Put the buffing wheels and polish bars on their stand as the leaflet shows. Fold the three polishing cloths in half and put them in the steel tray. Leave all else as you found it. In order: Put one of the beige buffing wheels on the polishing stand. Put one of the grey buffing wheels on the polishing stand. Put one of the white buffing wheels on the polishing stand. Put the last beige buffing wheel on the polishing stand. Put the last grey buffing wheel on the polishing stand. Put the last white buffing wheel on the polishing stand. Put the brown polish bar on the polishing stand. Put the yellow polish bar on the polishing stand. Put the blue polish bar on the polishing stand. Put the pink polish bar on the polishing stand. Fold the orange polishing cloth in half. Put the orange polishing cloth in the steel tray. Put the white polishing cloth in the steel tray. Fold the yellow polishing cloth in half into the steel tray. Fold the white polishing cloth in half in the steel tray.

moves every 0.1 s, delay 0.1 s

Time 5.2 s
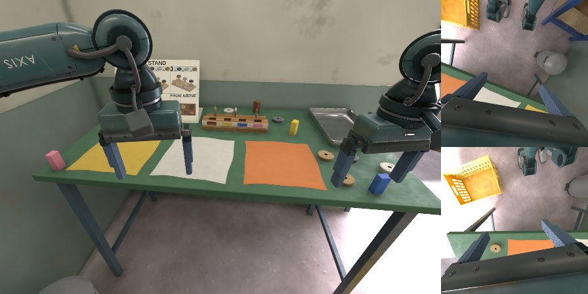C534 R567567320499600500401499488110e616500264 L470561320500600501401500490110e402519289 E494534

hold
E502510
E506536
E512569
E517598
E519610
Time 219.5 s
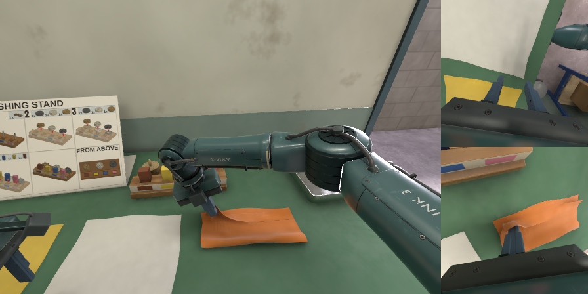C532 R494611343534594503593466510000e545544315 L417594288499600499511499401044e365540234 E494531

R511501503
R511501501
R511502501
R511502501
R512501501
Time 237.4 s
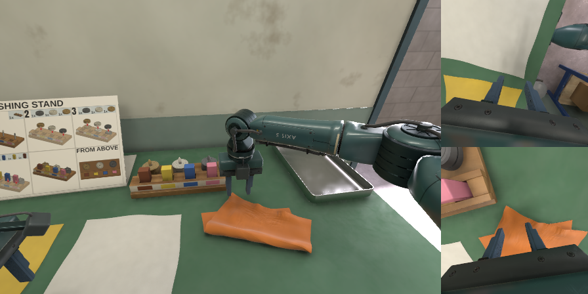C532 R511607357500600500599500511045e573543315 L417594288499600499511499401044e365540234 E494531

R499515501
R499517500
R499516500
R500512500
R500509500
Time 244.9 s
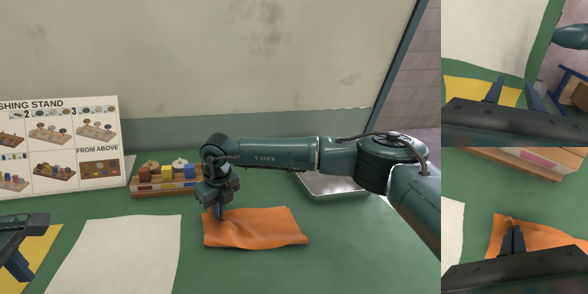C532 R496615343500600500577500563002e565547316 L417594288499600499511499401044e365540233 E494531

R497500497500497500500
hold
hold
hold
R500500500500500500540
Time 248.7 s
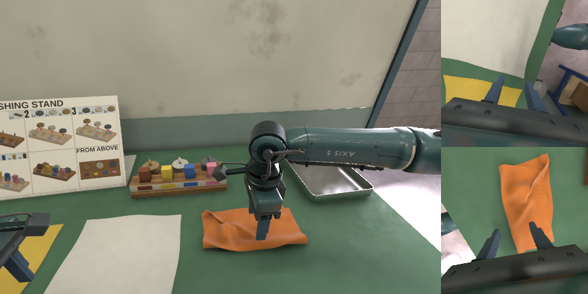C532 R519599325500600500489500599061e592540307 L417594288499600499511499401044e365540233 E494531

R499500500
hold
R500502499499500503500
R500504499499500506496
R500507499499500509500e514505492
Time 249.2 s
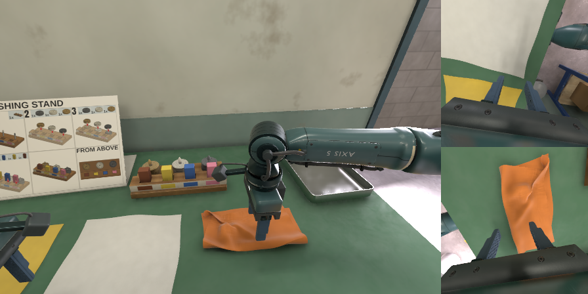C532 R519599325497600499489500599061e594541306 L417594288499600499511499401044e365540233 E494531

R500508499499500512496
R500509498499499514500
R500509498499499514497
R500510499498500514500
R499511499498500513500
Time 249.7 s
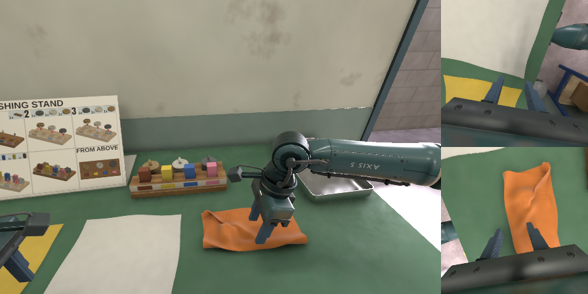C532 R519604324475597497488500599051e604547299 L417594288499600499511499401044e365540233 E494531

R500516499499500508500
R500520499
R500519499
R500515499
hold
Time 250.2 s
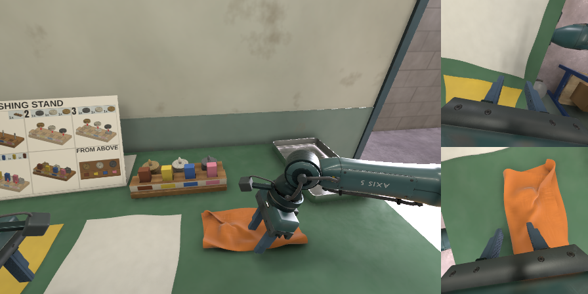C532 R519612323466594496488500599051e607552297 L417594288499600499511499401044e365540233 E494531

R500502500
hold
hold
R500501500
R500503500
R500504500
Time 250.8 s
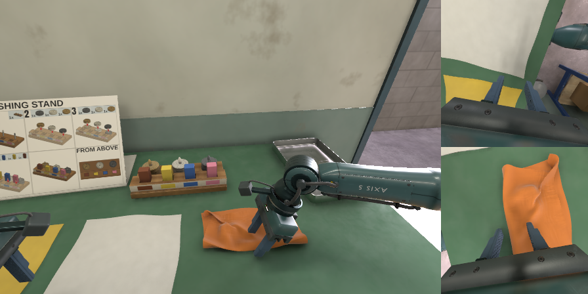C532 R519614323466594496488500599051e607552297 L417594288499600499511499401044e365540233 E494531

R500504500
R500504500
R500504500
R500504500
hold
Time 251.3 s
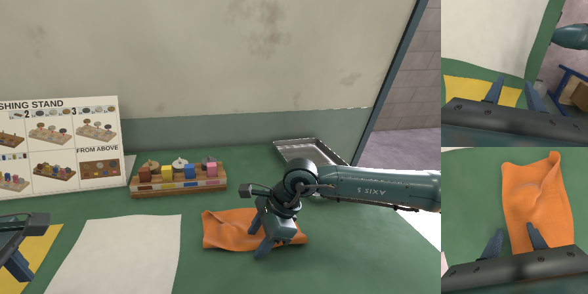C532 R519615324465594496488500599050e606553297 L417594288499600499511500401044e365540234 E494531

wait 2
R500504500499500500496
R500504501
R500504501499500499495
R500503502
R500503501499500500496
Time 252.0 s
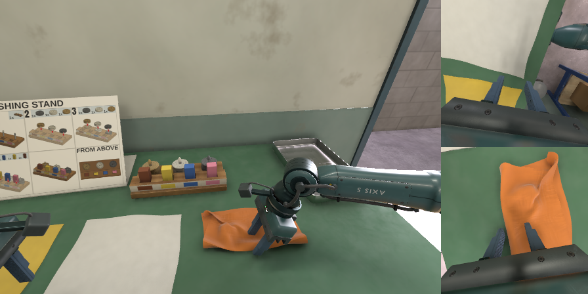C532 R519615324466594497488499599042e606553297 L417594288499600499511499401044e365540234 E494531

R500504502
R500504501499500500495
R500504502
R500503501499500499495
R500504502
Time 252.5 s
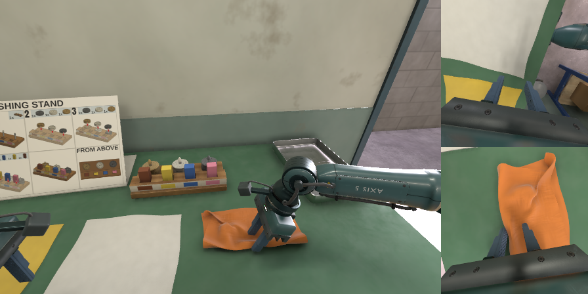C532 R518615326465594497488499599030e606553298 L417594288499600499511499401044e365540234 E494531

R500504502499500500495
R500503503
R500503502499500500495
R500504503
R500504502499500500496
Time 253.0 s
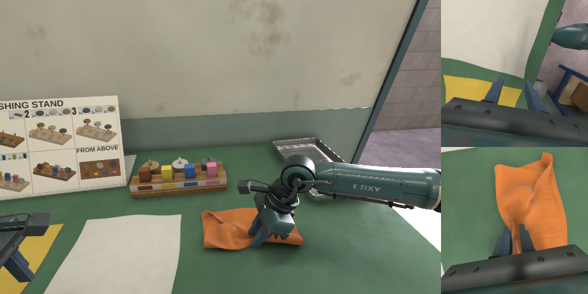C532 R518615327465594496488499599019e605553298 L417594288499600499511499401044e365540233 E494531

R500503503
R500504502499500499492
R500504503500500499492
R500503502500500500495
hold
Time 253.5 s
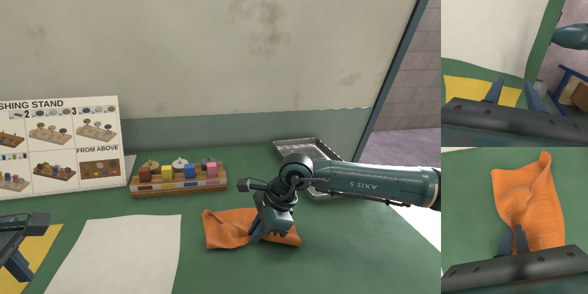C532 R518615328466594496488500599005e605553299 L417594288499600499511500401044e365540234 E494531

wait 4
R500504501
hold
hold
R500498502
R500494503
R500488505
